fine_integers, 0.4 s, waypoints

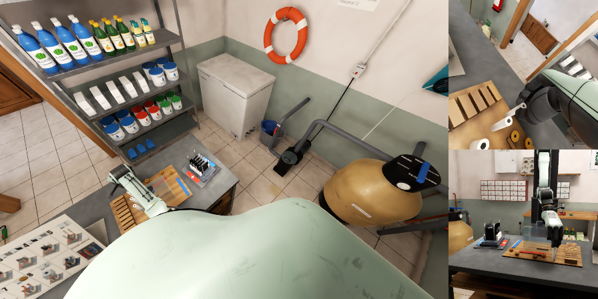R 721 156 102, 0 0 -100, 92 38 0, 6, tips 20 42 149, 30 68 150, 8 65 151, -13 49 75. Base. Camera 84 -49 940, 43 -39 -82, -67 -74 0
72118,15646,10227,17464,26072,1,565,2010,4170,14904,3040,6758,15020,801,6532,15064,-1347,4861,7493,0,0,0

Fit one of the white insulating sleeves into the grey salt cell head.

72121,15648,11010,17466,26075,-2,0,2033,4892,14718,2985,6433,14910,781,6195,14948,-1346,4962,7099,3,0,1
